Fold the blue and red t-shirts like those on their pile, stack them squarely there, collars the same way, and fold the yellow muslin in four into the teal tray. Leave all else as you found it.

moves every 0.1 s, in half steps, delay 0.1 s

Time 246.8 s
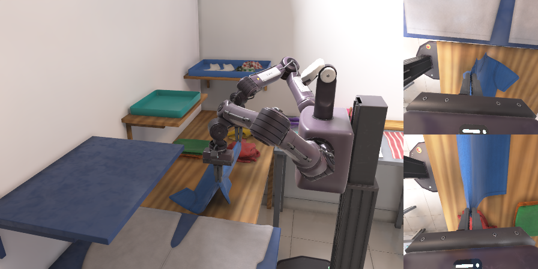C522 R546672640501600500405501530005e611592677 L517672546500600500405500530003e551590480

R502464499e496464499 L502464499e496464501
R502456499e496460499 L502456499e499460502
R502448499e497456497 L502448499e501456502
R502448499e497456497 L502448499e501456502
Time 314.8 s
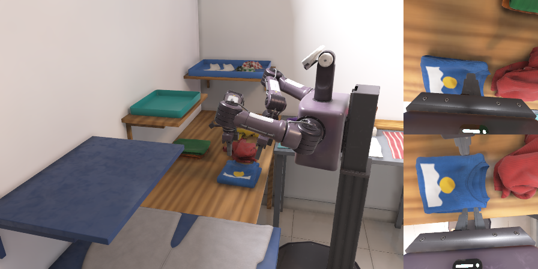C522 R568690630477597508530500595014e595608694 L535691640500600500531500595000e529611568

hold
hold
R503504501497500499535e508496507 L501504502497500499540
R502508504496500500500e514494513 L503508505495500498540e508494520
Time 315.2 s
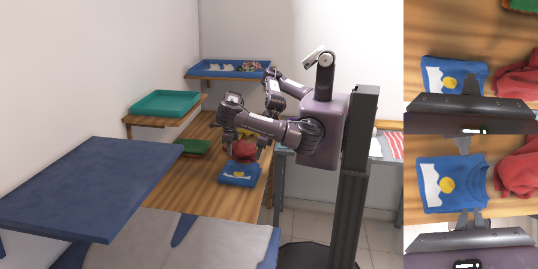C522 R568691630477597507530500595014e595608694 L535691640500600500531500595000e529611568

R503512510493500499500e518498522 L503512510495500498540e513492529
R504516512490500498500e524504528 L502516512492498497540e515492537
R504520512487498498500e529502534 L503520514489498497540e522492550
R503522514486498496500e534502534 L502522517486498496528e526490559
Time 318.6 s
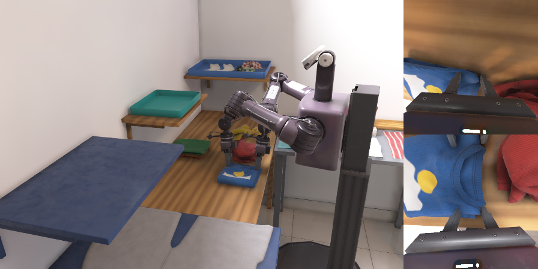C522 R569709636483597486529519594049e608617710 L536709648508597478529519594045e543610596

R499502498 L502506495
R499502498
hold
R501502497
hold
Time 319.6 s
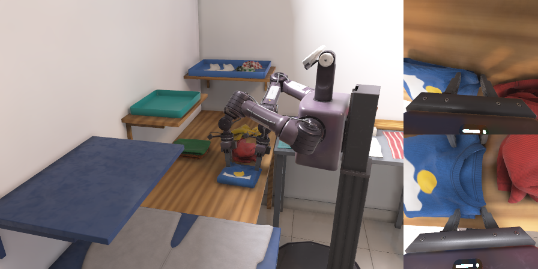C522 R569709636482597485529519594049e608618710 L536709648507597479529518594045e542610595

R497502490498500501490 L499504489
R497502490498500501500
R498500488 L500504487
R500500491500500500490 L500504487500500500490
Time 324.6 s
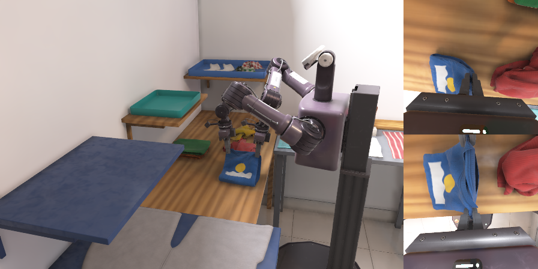C522 R567688629488599499530505595008e602595694 L534688641512599491530505595005e538595576

R504488498503500501500 L504490498502500499500
R505478497504498500500 L505480497504500500500
R510466497506498499500e514466484 L506466495506498499500
R510456497508498498500e523448475 L506456495508496498500
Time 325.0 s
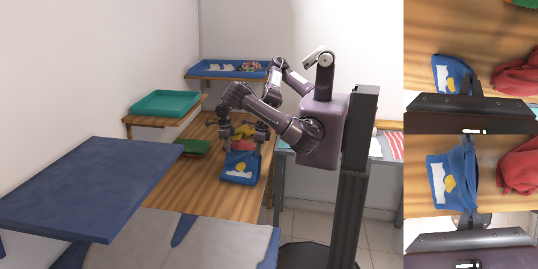C522 R568686629488599500529504596008e602594693 L534686641512599492530504595005e538594574

R510448497511496499500e521450471 L508446494512496496500
R511444499512494498500e526448468 L509444491512494496500
R513442502514488497500e537444467 L507442492512488496500
R514440509514482497500e542448473 L509442491512482498500
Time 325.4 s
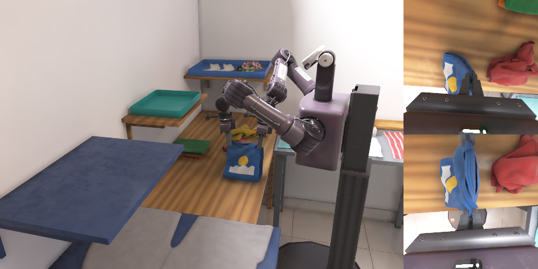C522 R570675628489599507527496596008e608582687 L536675640514599500527496596005e538590566

R516444517512478498500e552450479 L509442491512478498500e502484447
R515448524512476498500e557456484 L507446492512476498500e507480449
R513456529512474498500 L508456494512476498500e504490452
R510464528513474500500 L508464498512476498500e498502458
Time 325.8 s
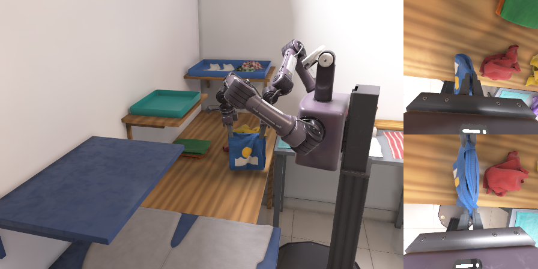C522 R572663632488598515511486598008e619571682 L537663638515598512511486598005e539587554

R507472530513476500500 L505472502513474500500e495506464
R505476531512476501500 L505478502512474501500e495508469
R504480534512476501500 L506480503512474501500
R505482536513474502500 L506482503512474501500
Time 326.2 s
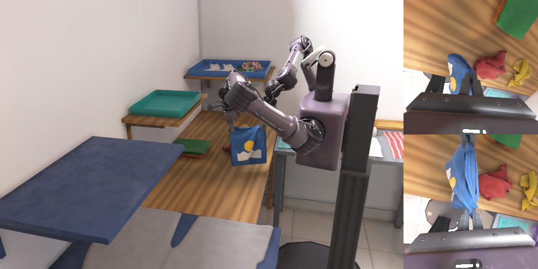C522 R574656638485597521492477597007e627568682 L538656638512596524492477597005e538587545

R503482537513474502500 L506482503511474503500
R501484536513476502500 L506482503511476503500
R501484536513476502500 L505484504511476503500
R499484537511474503500 L505484504511474503500
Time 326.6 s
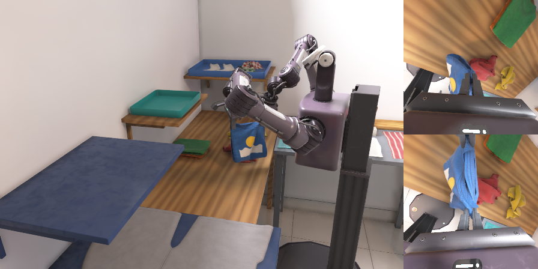C522 R574653646479594527475469591007e634567684 L539653639505594533475469592005e538589540

R497484538512474505500 L506484508511474503500
R495484539510476506500 L506484511510474506500
R493486538510476506500 L506486511510476506500
R493488538510474506500 L507488510510476506500
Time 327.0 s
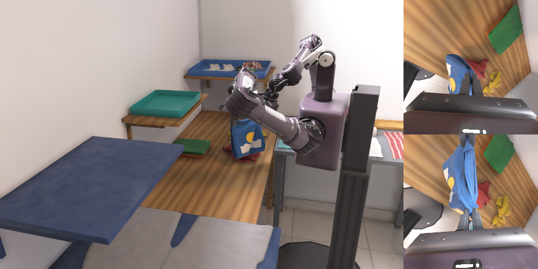C522 R573649655471591529459460582007e641568689 L540649640495591541459461582005e538590537

R490488537512474505500 L507488510510474506500
R490490537512476505500 L506490511510474506500e507486510
R489492535508476507500 L506492511510474506500
R489492535509474509500 L507492510509476509500
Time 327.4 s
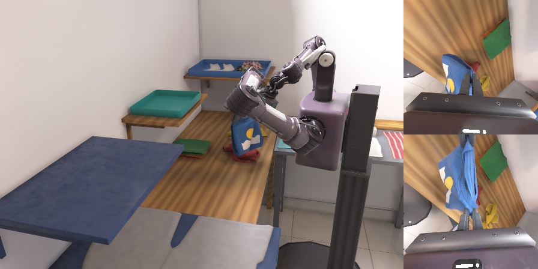C522 R570647663461587530446452570007e648571695 L541647643482587545446453570005e539588538

R487492536509474509500 L508494511507476510500
R486494534507476510500 L508494511507474510500
R486496534507476510500 L507494514507474510500
R485496532509474509500e522552543 L507494514508474507500e526468536
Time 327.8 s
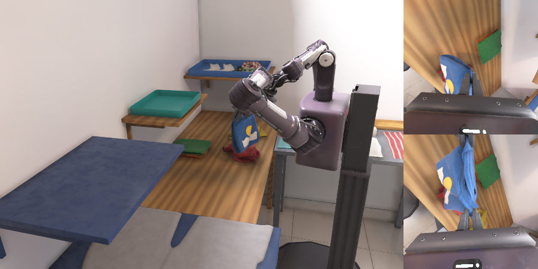C522 R567646671450583526438445556007e655578703 L542646646468583546437445555005e541584544

R483494532509474509500e518560547 L507496512508474507500e537460537
R481496533506476508500 L505496513507474510500e537464544
R481496533505476509500 L506498515505474509500e540466551
R478498532506474511500e527564533 L506498515505476509500e550464553
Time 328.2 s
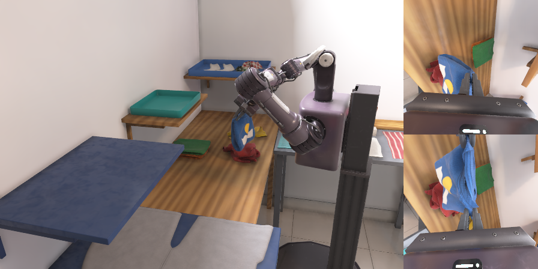C522 R563645679441578520432438540007e660589712 L543645649454578543432438539005e548576553

R480498526505476509500e518564531 L505498513505478509500e555464548
R482498521504480507500 L503498510504480507500e552470543
R485498515505486506500 L503500505503484505500e536484535
R491498509505490504500 L504498503503490505500
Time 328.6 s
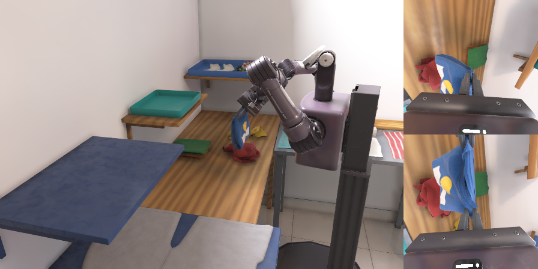C522 R558645686433574511431433526007e665602718 L544645653443574536430433526005e559569563

R495498503501494502500 L502498499502494504500
hold
hold
hold
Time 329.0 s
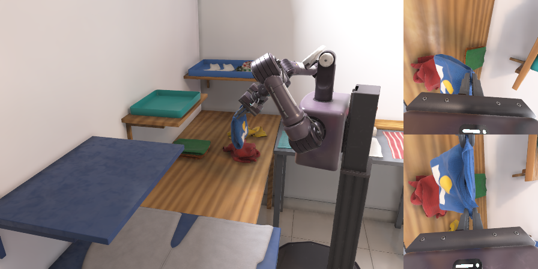C522 R557645687432572509430432522007e667605719 L544645654439572534431431522005e562568566

hold
hold
R502496495 L498498496
hold
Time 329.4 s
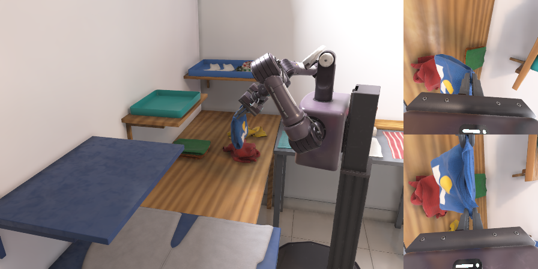C522 R557645687431572509431432522007e667605719 L544645654439572534431431522005e562568566

hold
R500498496
hold
R501498497
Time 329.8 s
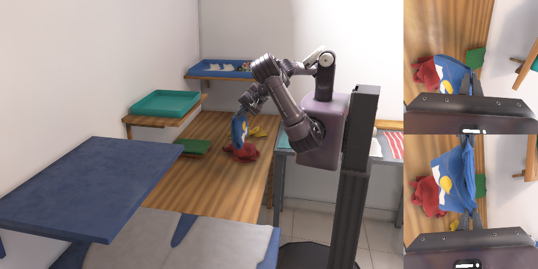C522 R557645687432572509431432522007e666604719 L544645654439572534431431522005e562568566

hold
hold
B504499500
B515497500
B527495500
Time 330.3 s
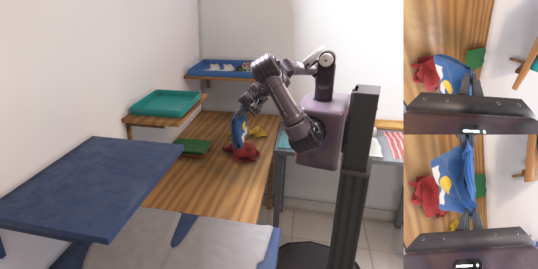C522 R557645687431572509431431522007e666604719 L544645654439572534431431522005e562568566

B533494501
B531495501
B523496500
hold
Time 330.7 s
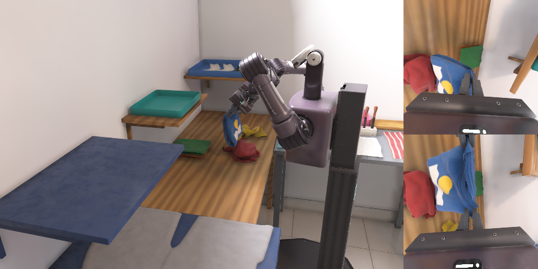C522 R545646696432573508430432522007e655604727 L532646663440573533430432522005e552568574

hold
hold
hold
hold
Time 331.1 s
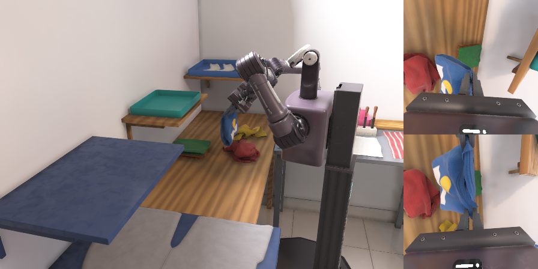C522 R545644696431572509431431522007e654604728 L532645662439572534431431522005e550567575

hold
hold
hold
hold
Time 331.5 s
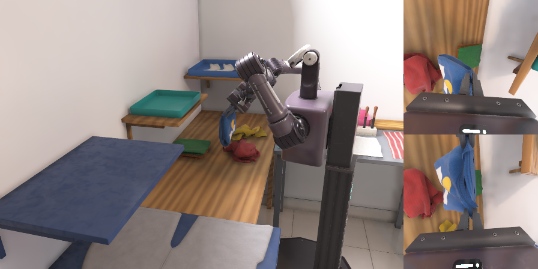C522 R544645697432573509430432522007e654604728 L531646663440572533430432522005e550568576

hold
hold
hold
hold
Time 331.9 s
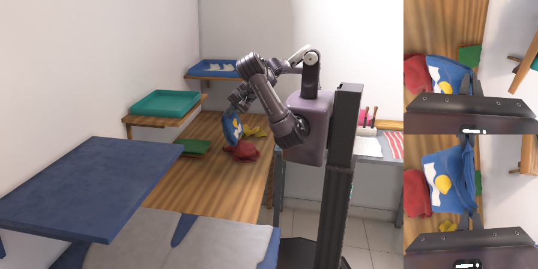C522 R544645697431572509431432522007e654604728 L532645663439572534431431522005e550568576

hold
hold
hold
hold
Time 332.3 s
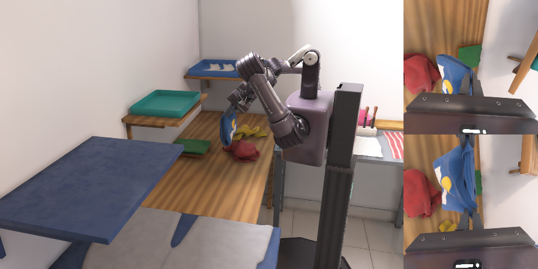C522 R544645697431572509431432522007e654604728 L531645663439572534431431522005e550568576

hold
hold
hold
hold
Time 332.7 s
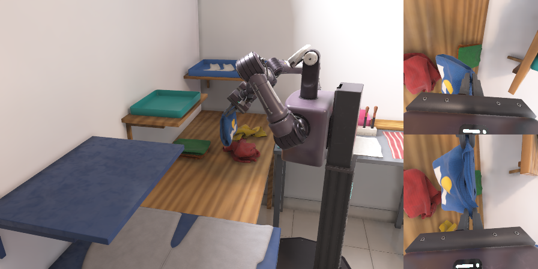C522 R544645697431572509431432522007e654604728 L531645663439572534431431522005e550568576

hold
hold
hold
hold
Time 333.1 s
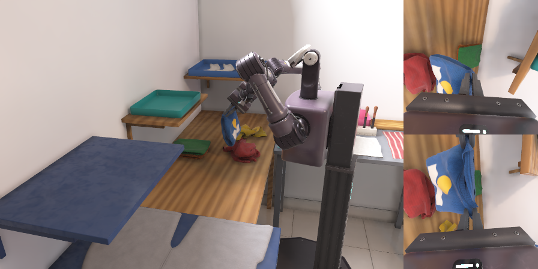C522 R544645697431572509431432522007e654604728 L531645663439572534431431522005e550568576

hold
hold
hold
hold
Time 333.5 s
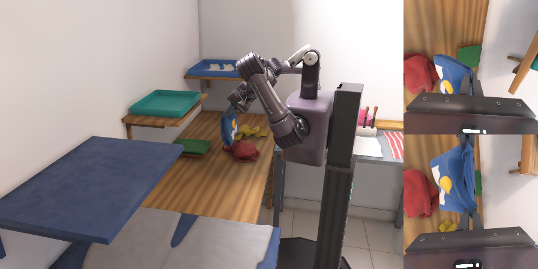C522 R544645697431572509431432522007e654604728 L531645663439572534431431522005e550568576

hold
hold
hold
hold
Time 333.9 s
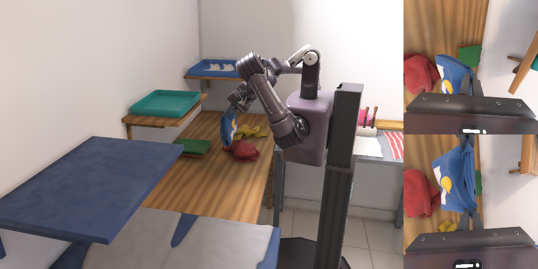C522 R544645697431572509431432522007e654604728 L531645663439572534431431522005e550568576

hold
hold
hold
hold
